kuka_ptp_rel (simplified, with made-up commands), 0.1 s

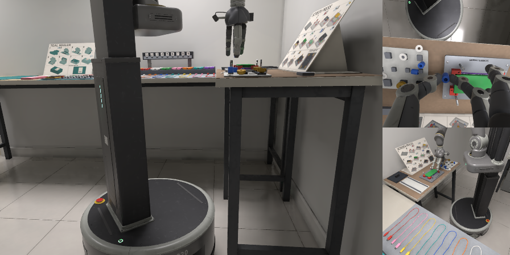R joints 49 20 26 139 -24 28 -69, 384 -139 936, 2 2 -100, 60 80 3, 13, tips 0 -21 175, 30 97 175, 0 16 177, -30 108 170. Torso joints 816. Base. Camera -380 -998 909, 51 82 -26, 85 -53 -2

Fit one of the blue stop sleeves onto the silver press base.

PTP_REL {A1 -4.29, A2 0.25, A3 0.14, A4 -1.28, A5 -0.22, A6 1.06, A7 4.23}
GRIP(0.0)
SET_index({index_x 0.0, index_y -1.2, index_z 0.5})
